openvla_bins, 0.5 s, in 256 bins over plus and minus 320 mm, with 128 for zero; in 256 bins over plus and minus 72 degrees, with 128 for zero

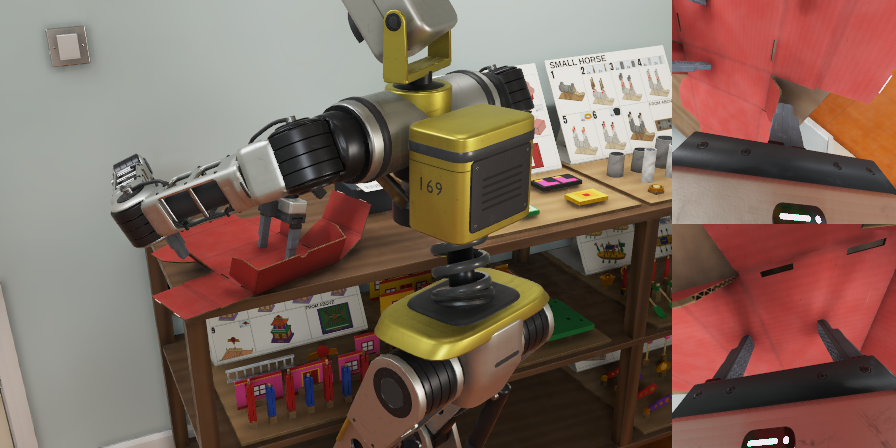R -131 54 1706, -16 96 22, 64 27 -72, 90. L -318 57 1612, 33 74 59, -68 62 -39, 0. Base. Camera 718, -4 -92 -38

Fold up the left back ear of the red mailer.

127 128 128 128 128 128 208 141 122 137 124 126 133 1 128 128 128
